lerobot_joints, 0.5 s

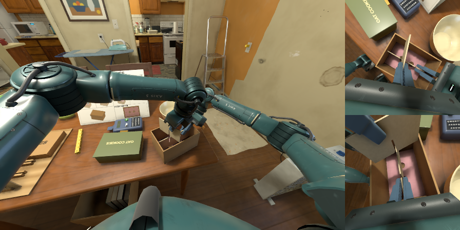R joints 61 37 -62 79 -77 86 -78, 487 -129 835, -23 57 -79, 92 39 1, 7. L joints 101 -6 -101 83 -94 93 128, 442 -69 917, 27 23 -93, 64 -77 -1, 2. Torso joints 329. Base. Head -9 40. Camera 113 -14 1267, 76 -12 -64, -16 -99 0
{"right_j1.pos": 60.6, "right_j2.pos": 37.3, "right_j3.pos": -61.7, "right_j4.pos": 78.6, "right_j5.pos": -77.2, "right_j6.pos": 85.6, "right_j7.pos": -78.4, "right_grip.pos": 6, "left_j1.pos": 101.3, "left_j2.pos": -6.1, "left_j3.pos": -100.6, "left_j4.pos": 83.1, "left_j5.pos": -93.6, "left_j6.pos": 92.9, "left_j7.pos": 128.0, "left_grip.pos": 2, "t1.pos": 328.9, "forward.pos": 0.0, "left.pos": 0.0, "turn_left.pos": 0.0, "pan.pos": -9.4, "tilt.pos": 39.9}

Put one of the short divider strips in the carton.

{"right_j1.pos": 60.6, "right_j2.pos": 37.3, "right_j3.pos": -61.7, "right_j4.pos": 78.6, "right_j5.pos": -77.2, "right_j6.pos": 85.6, "right_j7.pos": -78.4, "right_grip.pos": 8, "left_j1.pos": 100.9, "left_j2.pos": -1.7, "left_j3.pos": -101.4, "left_j4.pos": 90.7, "left_j5.pos": -97.6, "left_j6.pos": 87.4, "left_j7.pos": 115.2, "left_grip.pos": 0, "t1.pos": 328.9, "forward.pos": 0.0, "left.pos": 0.0, "turn_left.pos": 0.0, "pan.pos": -9.4, "tilt.pos": 39.9}
